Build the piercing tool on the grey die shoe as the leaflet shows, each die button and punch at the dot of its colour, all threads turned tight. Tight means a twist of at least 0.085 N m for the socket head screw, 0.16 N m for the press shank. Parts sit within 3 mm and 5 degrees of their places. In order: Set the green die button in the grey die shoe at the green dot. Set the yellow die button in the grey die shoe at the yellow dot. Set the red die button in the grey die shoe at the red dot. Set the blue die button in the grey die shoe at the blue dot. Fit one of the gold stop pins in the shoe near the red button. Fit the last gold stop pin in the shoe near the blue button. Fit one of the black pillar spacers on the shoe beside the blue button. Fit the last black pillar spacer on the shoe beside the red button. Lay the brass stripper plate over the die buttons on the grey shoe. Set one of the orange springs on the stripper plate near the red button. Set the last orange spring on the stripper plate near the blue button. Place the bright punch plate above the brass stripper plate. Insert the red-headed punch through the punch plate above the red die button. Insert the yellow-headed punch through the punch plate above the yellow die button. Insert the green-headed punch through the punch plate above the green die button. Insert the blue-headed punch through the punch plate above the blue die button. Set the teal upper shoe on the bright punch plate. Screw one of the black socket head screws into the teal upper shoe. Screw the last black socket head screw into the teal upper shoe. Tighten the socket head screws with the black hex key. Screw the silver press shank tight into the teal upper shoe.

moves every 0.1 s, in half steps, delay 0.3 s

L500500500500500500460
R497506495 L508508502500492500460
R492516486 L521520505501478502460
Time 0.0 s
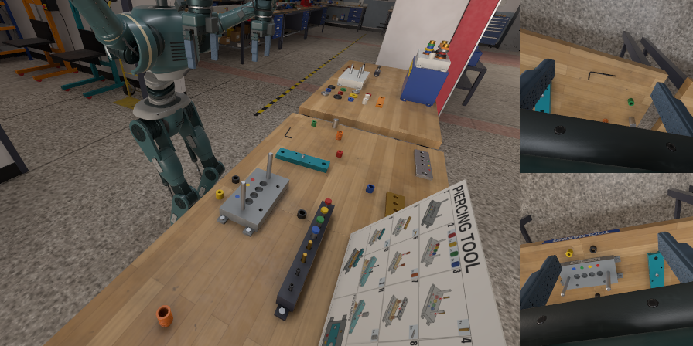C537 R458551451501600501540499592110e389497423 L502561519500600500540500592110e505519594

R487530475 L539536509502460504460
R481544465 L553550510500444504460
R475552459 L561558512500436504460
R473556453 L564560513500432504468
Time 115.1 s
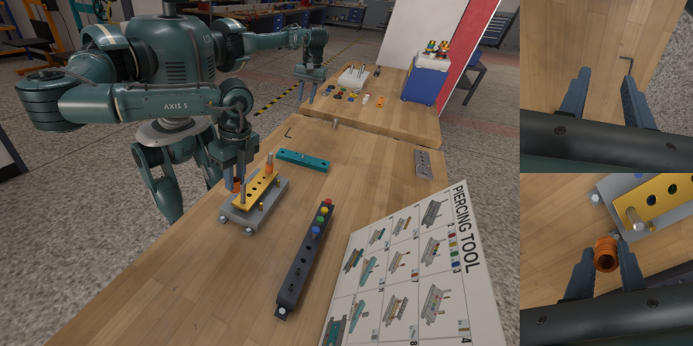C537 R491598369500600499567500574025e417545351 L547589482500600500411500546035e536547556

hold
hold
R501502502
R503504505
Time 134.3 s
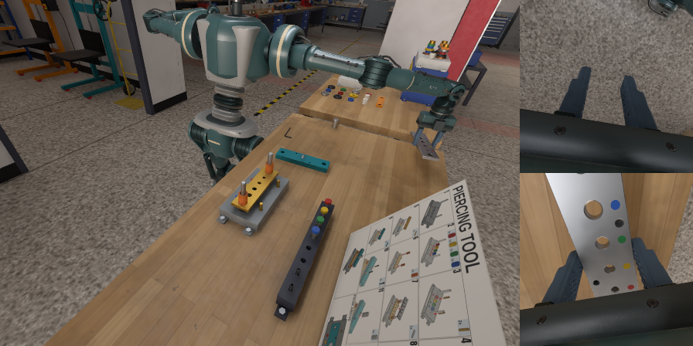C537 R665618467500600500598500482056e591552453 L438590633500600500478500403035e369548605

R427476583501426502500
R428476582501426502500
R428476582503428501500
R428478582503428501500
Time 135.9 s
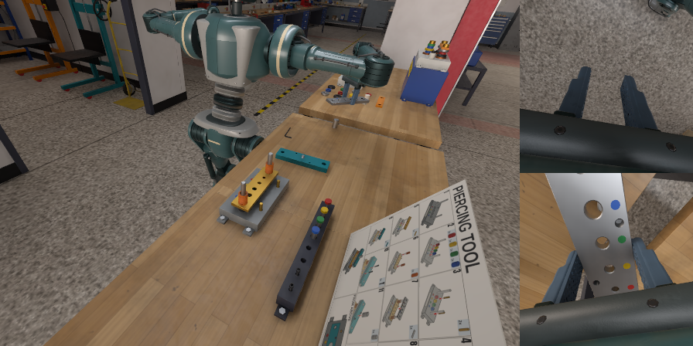C537 R604603535500600500458500591056e595551459 L438590633500600500478500403035e369548605

R430478576500430500500
R430478576500428500500e526492607 Le500502500
R431478578500428500500e518488609
R434480576502430499500e507486610
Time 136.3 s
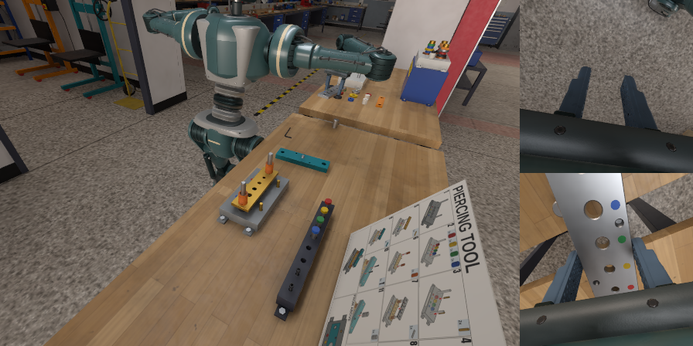C537 R589600552500600500417500556056e604551477 L438590633500600500478500403035e369548605

R434480576503430501500
R433480575501430502500
R433480577500428500500
R433482575502430499500
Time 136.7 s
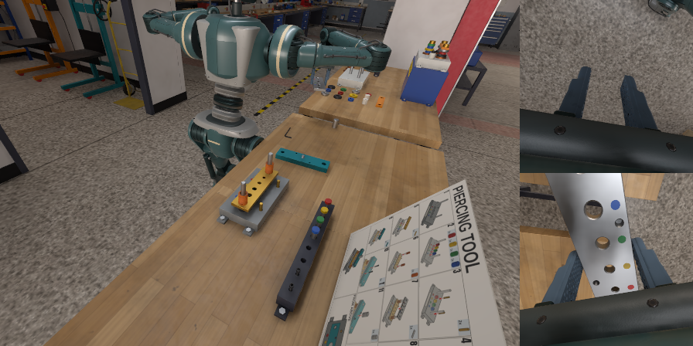C537 R574596568500600500400500504056e608549501 L438590633500600500478500403035e369548605

R433482575503430501500 L500500500
R437484573503430501500e462490593
R443488567502434499500e461486580
R457494551502448499500
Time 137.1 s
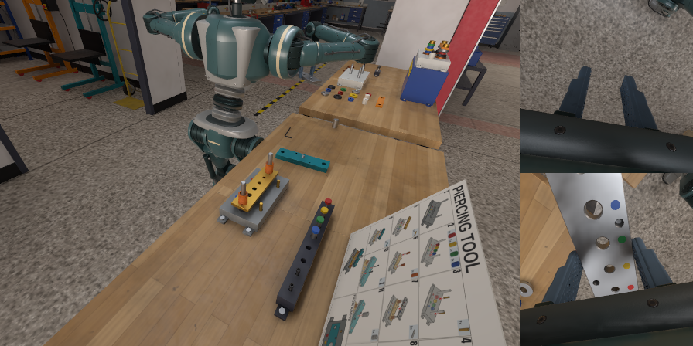C537 R559593585500600499412500452056e604548524 L438590633500600500478500403035e369549605

R471498531502464499500
R488496516500480500500
hold
hold
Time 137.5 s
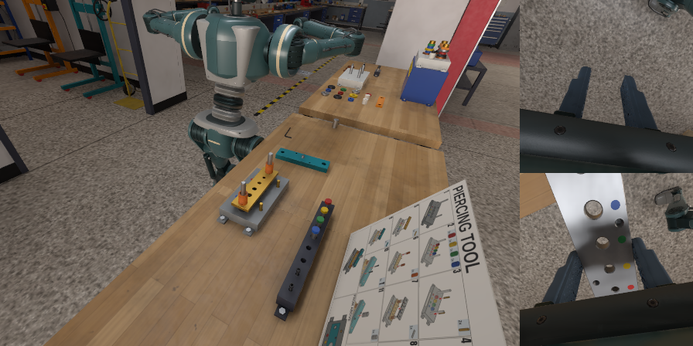C537 R546592599500600499445500416056e596546542 L438590634500600500478500403035e369548605

R499494498
hold
hold
hold
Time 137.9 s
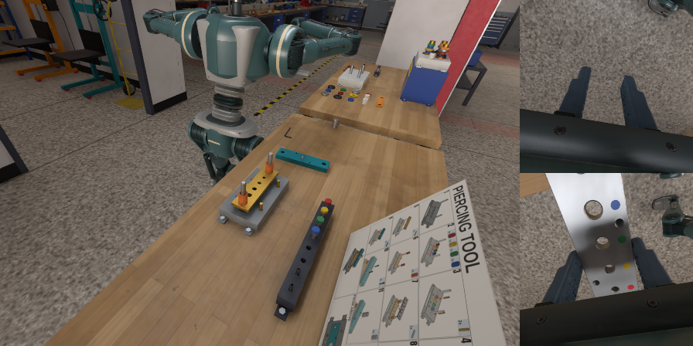C537 R545592601500600499453499412056e595546544 L438590633500600500478500403035e369548605

R499492498
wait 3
B499501497
R499494498 B495503489
B489505478
B484508467
B479511456
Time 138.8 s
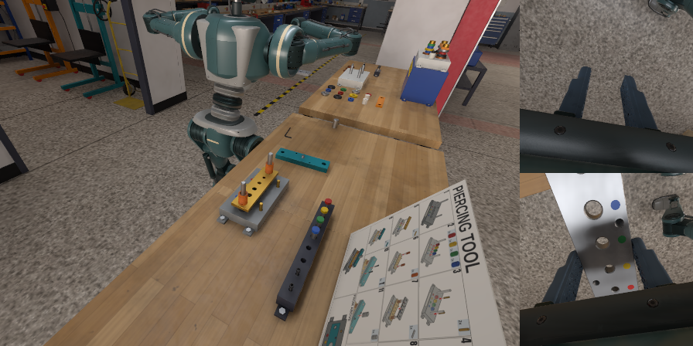C537 R545592600500600499452499412056e595546544 L438590634500600500477500403035e369548605

B475514446
B471516438
B469518432
B467519427
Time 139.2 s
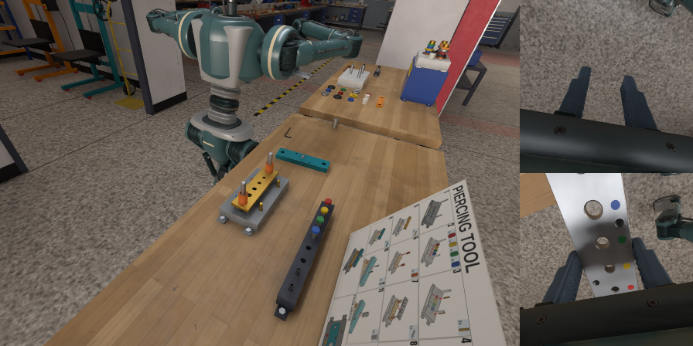C537 R546592589500600499444499417056e591546528 L443590632500600500468500405035e372548611

B465520424
B464520423
B465520423
B466520425
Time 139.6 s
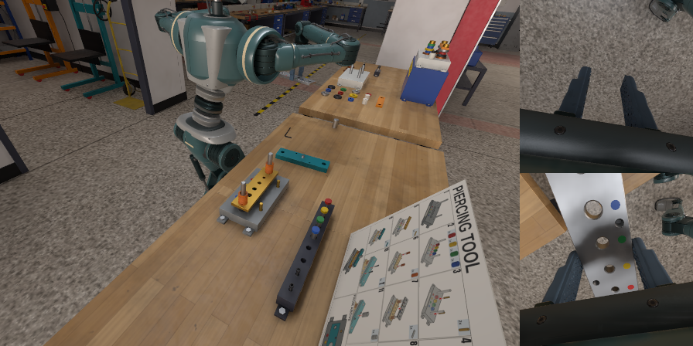C537 R546592565500600499429499430056e577546497 L454590628500600500450500413035e379548622

B467519428
B470517434
B473515442
B477513451
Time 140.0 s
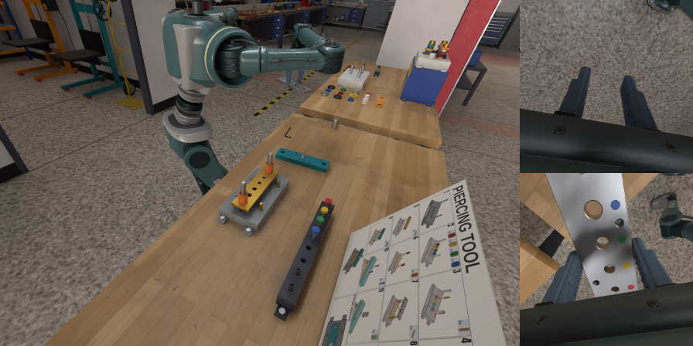C537 R540592539500600499414499448056e554546464 L465590621500600500431500427035e391548632

B482510460
B487507470
B492504482
B497501492
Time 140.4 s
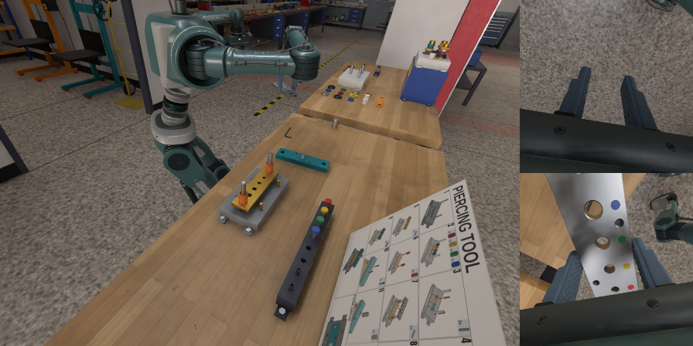C537 R530592519500600499406500465056e531546444 L471590614500600500419500441035e401548638

B501498493
B503493484
B504488472
B506483460
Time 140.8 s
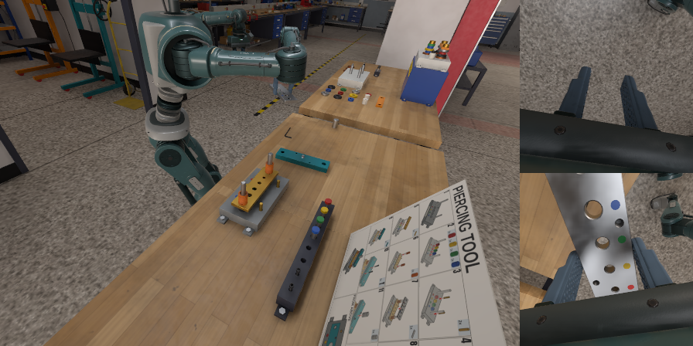C537 R526592513500600499404500471056e523546438 L474590612500600500416500446035e405548640

R501494497502500499500 B508480451
B509476442
B510473435
B510471429
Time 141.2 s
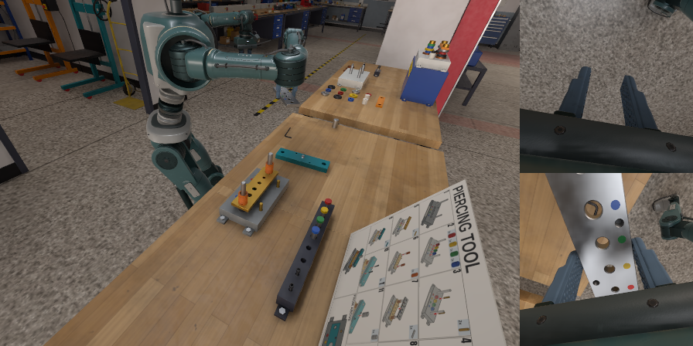C537 R530592501500600499402500478056e521546426 L485590603500600500412500453035e418548636

B511469425
B511468423
B511468422
B511468422
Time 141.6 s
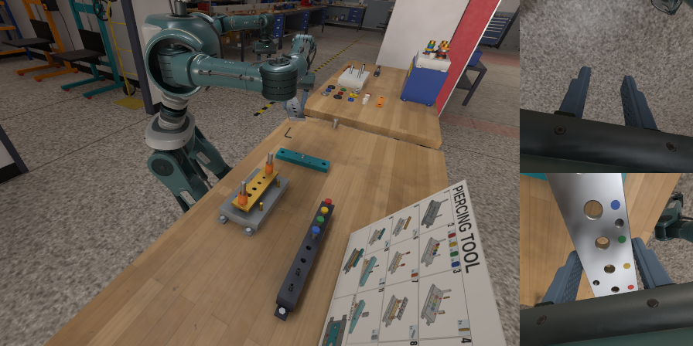C537 R535592470500600500400500497056e511546398 L510590579500600500404500471035e451548624

B511469426
B511471430
B510474438
B508477444
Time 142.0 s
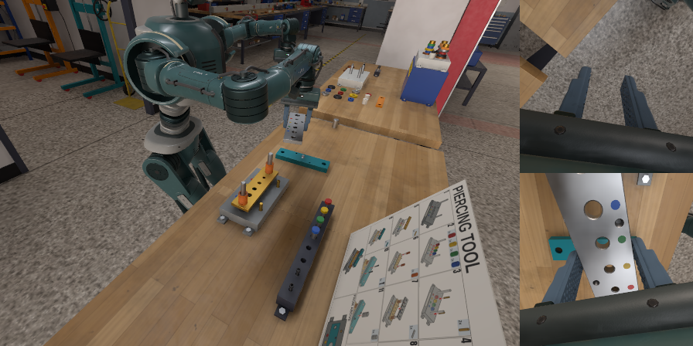C537 R532593431500600500402500521056e492546367 L533590543500600500400500494035e486548601

B507480452
B506485463
B505489473
B502494485
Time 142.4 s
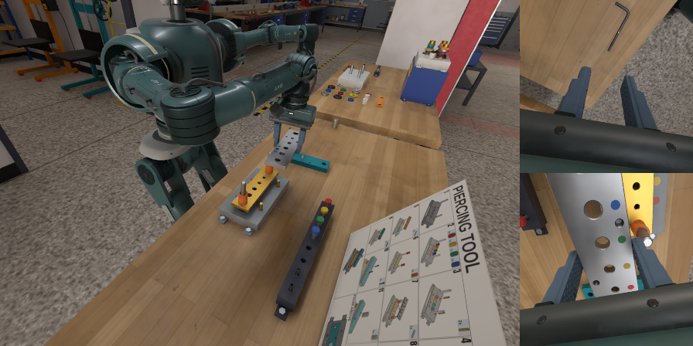C537 R522593400500600500408500539056e470546345 L546590509500600500401500513035e511548575

hold
hold
hold
hold
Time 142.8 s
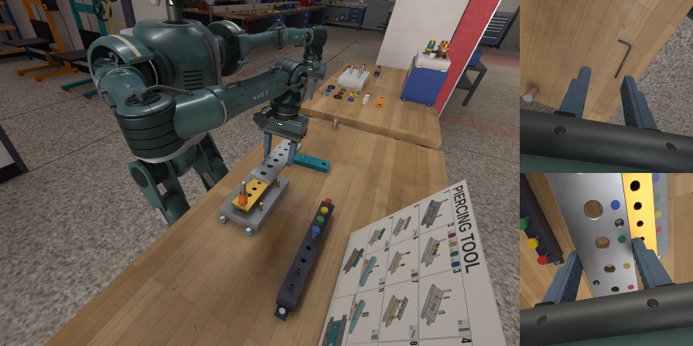C537 R516593387500600500412500547056e460546337 L549590494500600500402500522035e520548563

hold
hold
hold
R505504504
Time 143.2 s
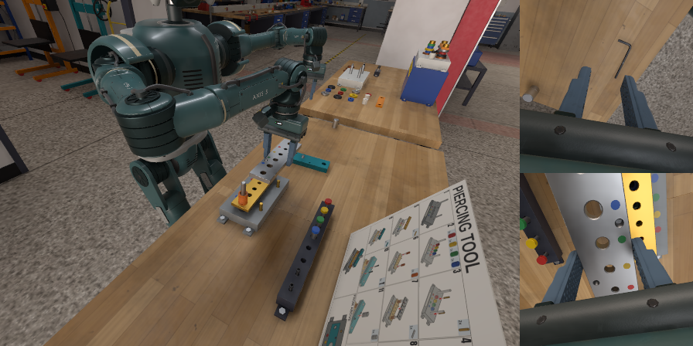C537 R516592388500600500412500547056e460546337 L549590494500600500402500522035e520548563

R510516506500498500500
R510526506
R504522503500498500500
R498512501
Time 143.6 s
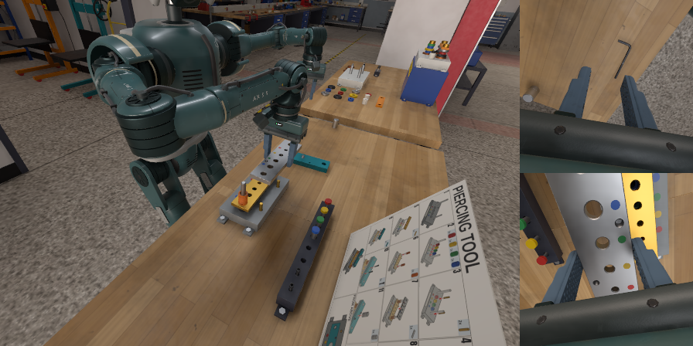C537 R517594388500600500412500547056e460547337 L549590494500600500402500522035e520548563

R500500500
hold
hold
R479494511
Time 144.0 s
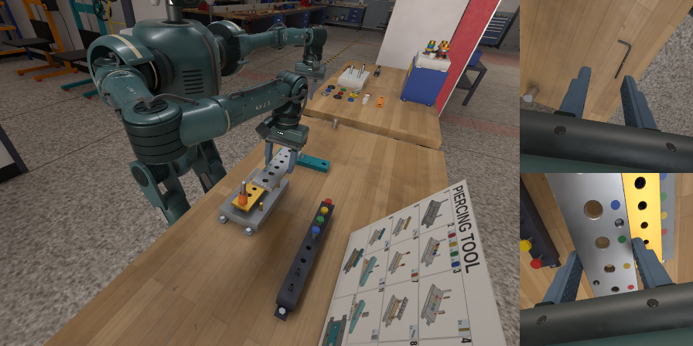C537 R518599388500600500411500546056e461550338 L549590494500600500402500522035e520548563

R458494523500498500500
R440496532
R437502534
R454512525
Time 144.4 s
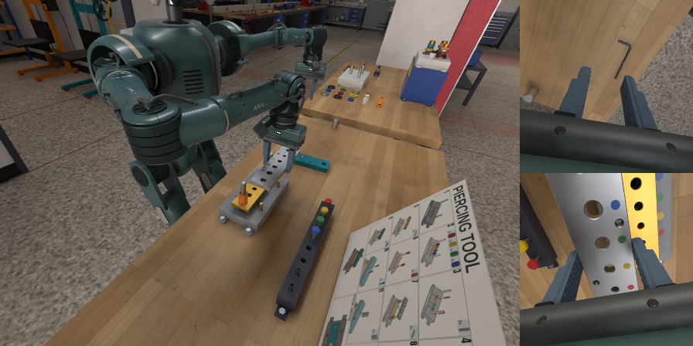C537 R515599390500600500411500546056e461550337 L549590494500600500402500522035e520548563

R479518511
R493518504
R498512501502498499500
R498508501
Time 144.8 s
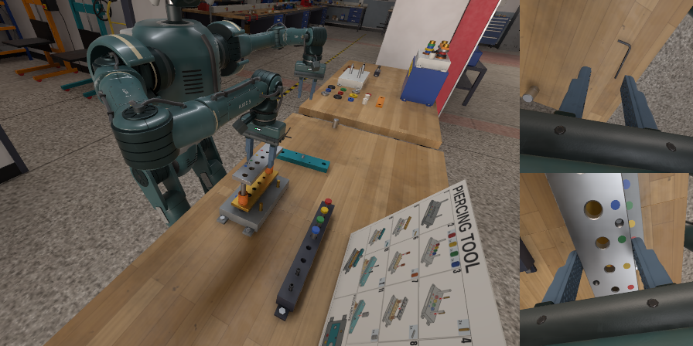C537 R505602396500600500411500545056e458551335 L549590494500600500402500522035e520548563

R498508501500500500500e500498500
hold
hold
hold
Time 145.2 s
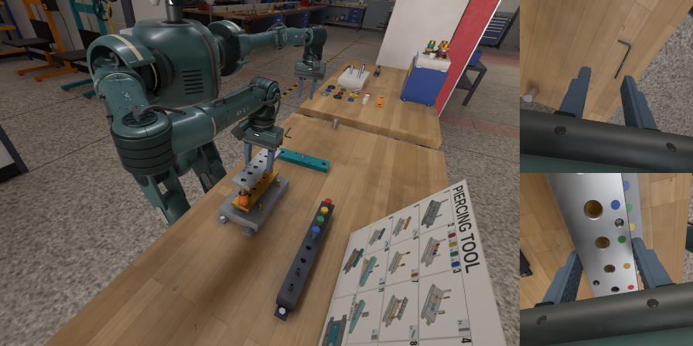C537 R504605395501600501411501545056e457554335 L549590494500600500402500522035e520548563

R499500503
R499506503
R498510501
R499510503498500501500
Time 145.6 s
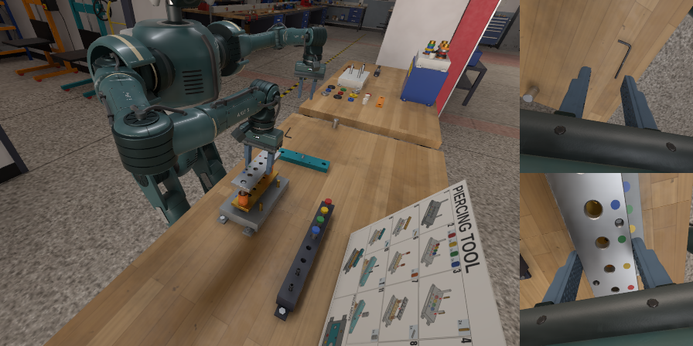C537 R504607395500600500411500545056e457553335 L549590494500600500402500522035e520548563

hold
R499498503
hold
hold
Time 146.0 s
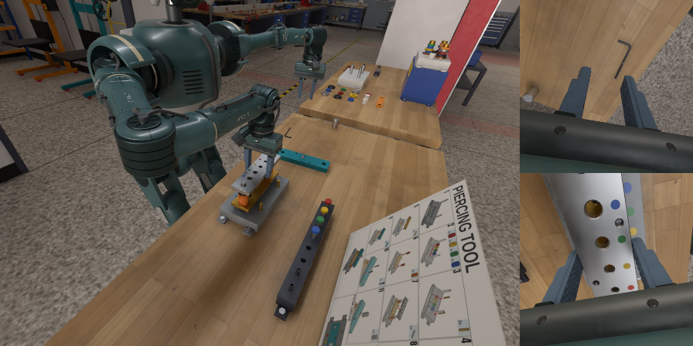C537 R504610396500600499411501545056e458555335 L549590494500600500402500522035e520548563

R498500501
R498506501
R498512501
R498512501
R498506501
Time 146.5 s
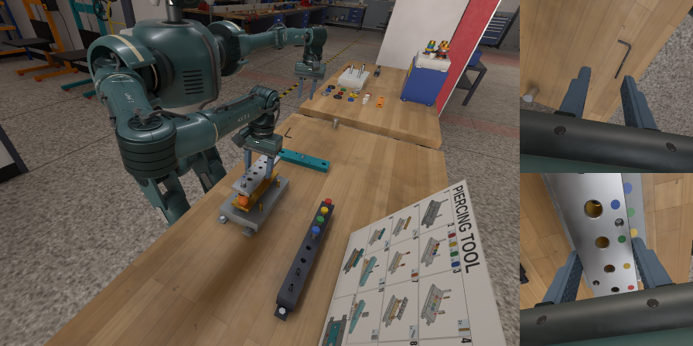C537 R504611396500600499411501545056e458555335 L549590494500600500402500522035e520548563

hold
hold
R500494500500500500500
hold
hold
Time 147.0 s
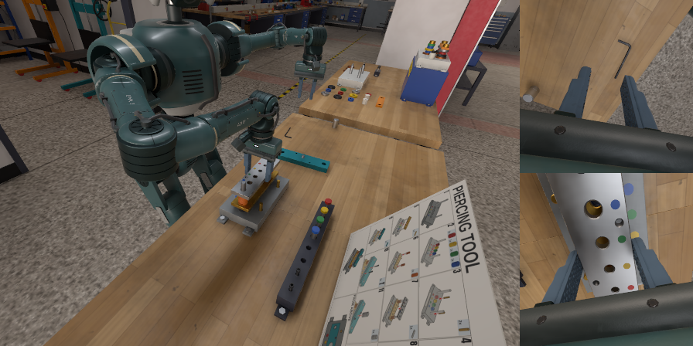C537 R504613396500600499411501545056e458557335 L549590494500600500402500522035e520548563

hold
R500500500500500500510
R500500500500500500509
hold
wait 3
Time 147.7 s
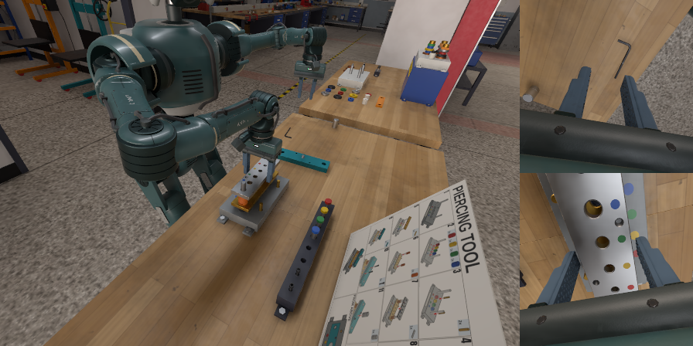C537 R504613396501600499411501545065e457557335 L549590494500600500402500522035e520548563

R500482500
R504464500501502502500
R524456494500506500500
R545462487500510500500
R572478477500514500500
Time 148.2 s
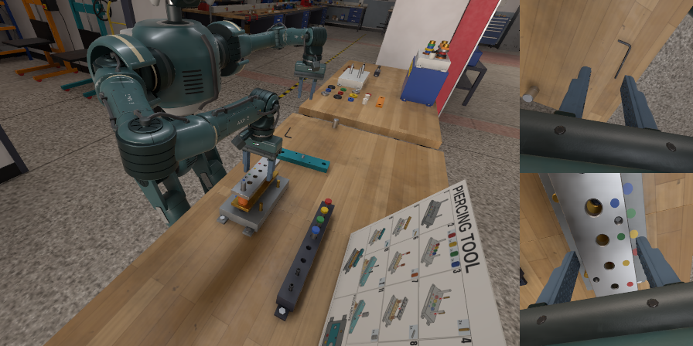C537 R504611396500600500411501545065e458556335 L549590494500600500402500522035e520548563

R591498471500514500500
R599512469500514500500
R599518469499512498467e545504537
R597524468499512498500e544504540
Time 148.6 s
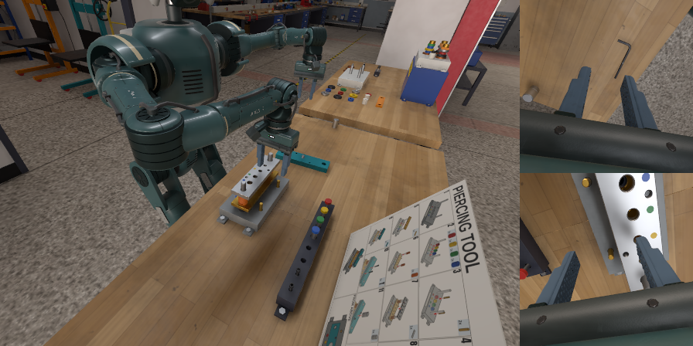C537 R516604392500600500415500552065e461553338 L548590494500600500402500522035e520548563

R597526468499512498500e548504547
R597530468499512498500
R591530471498512496500
R567532477498510496500
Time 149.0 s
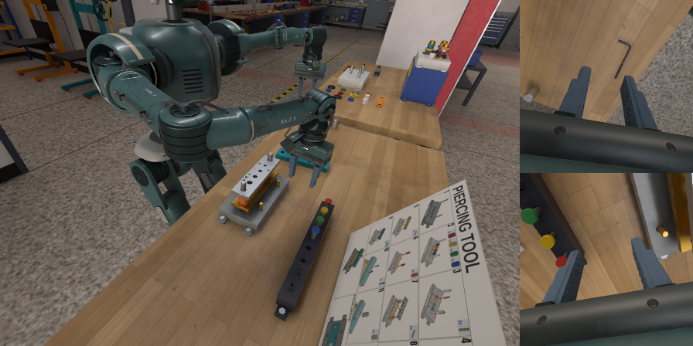C537 R537608386499600501420499560050e471554345 L548590494500600500402500522035e520548563

R543528486499506498500
R520518491
R508506498499502498500
hold
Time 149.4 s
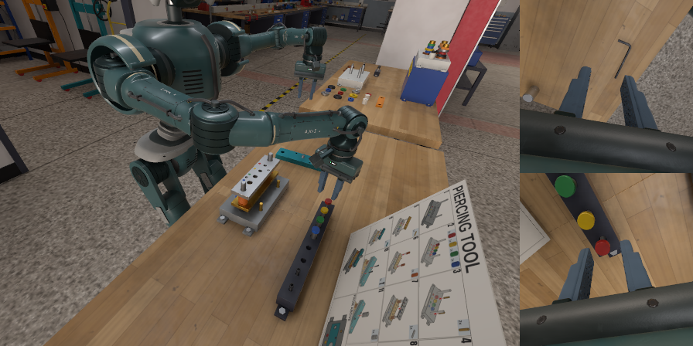C537 R554615381499600501425499566032e481557357 L549590494500600500402500522035e520548563

hold
hold
hold
hold
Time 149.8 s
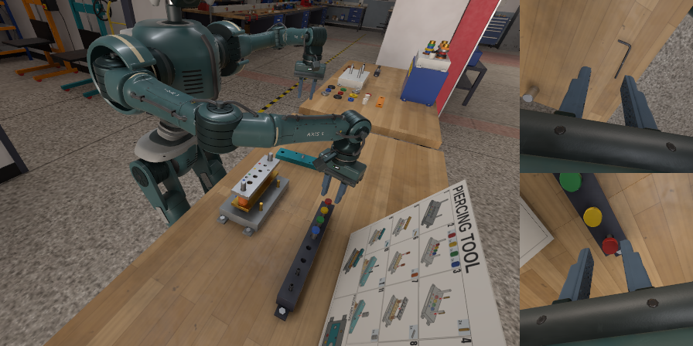C537 R555616381500600501426499567032e482558360 L549590494500600500402500522035e520548563

R502500499
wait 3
R498512505
R497522511498500501500
R498526508
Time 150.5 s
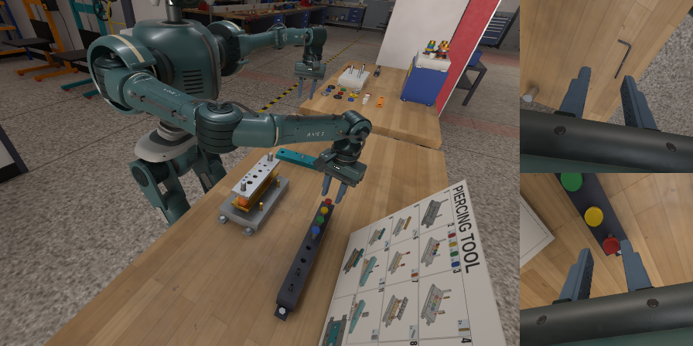C537 R556616380500600501426500567032e482558360 L549590494500600500402500522035e520548563

R498524501
R499516498
hold
hold
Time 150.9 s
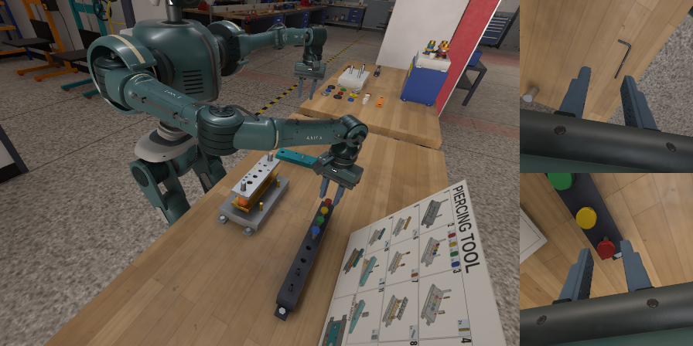C537 R555621382499600500426500567032e483560361 L549590494500600500402500522035e520548563

R500500500500498500477
R500500500
hold
hold
